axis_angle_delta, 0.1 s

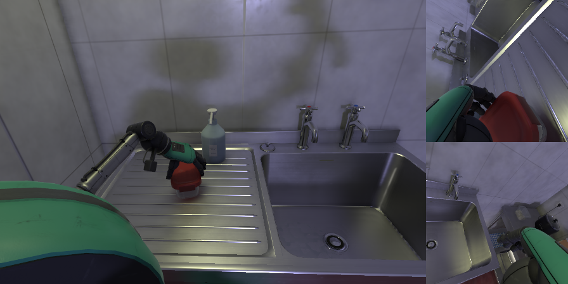R 587 25 445, 0 0 -100, 100 0 0, 96, tips 15 -12 123, 21 106 124, 4 106 125, -13 107 122, -28 104 102. L 413 593 68, 16 27 -95, -86 51 0, 93, tips 13 9 124, 21 -99 125, 4 -99 125, -12 -93 122, -27 -94 107. Camera 84 66 509, 58 67 -47, 74 -67 -4

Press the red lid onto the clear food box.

right position: 0.2 0.3 -0.1; rotation: -0.82 0.57 0.01 0.1
left position: 0.0 0.1 -1.1; rotation: -0.62 0.77 -0.18 0.8; gripper: 7.8; thumb: 0.3 -3.3 0.3; index: 0.0 2.0 0.2; middle: 0.0 1.2 0.0; ring: 0.1 0.3 0.0; little: 0.0 0.0 0.0
